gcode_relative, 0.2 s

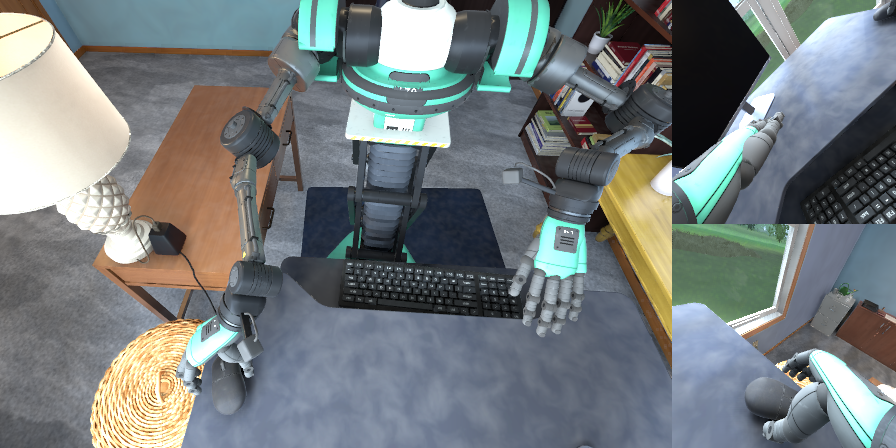R 695 -281 336, 31 14 -94, 40 -92 0, 76, tips 15 3 124, 21 94 125, 4 95 125, -13 96 122, -28 97 106. L 459 245 408, -2 0 -100, -100 9 2, 28, tips 55 -104 74, 26 -141 100, 5 -153 102, -17 -145 97, -40 -123 85. Camera 782 -63 966, -58 -9 -81, -14 99 -1

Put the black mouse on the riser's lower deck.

T1 G91 G1 X3.6 Y2.1 Z-11.6 A0.0 B0.0 C0.0 S54.5
T1 M100 (thumb) 0.1 9.7 0.3
T1 M100 (index) 0.0 -7.5 0.6
T1 M100 (middle) 0.0 -8.1 0.3
T1 M100 (ring) 0.0 -9.7 -0.1
T1 M100 (little) 1.0 -5.9 2.6
T2 G91 G1 X0.0 Y0.0 Z0.0 A0.0 B0.0 C0.0 S28.0
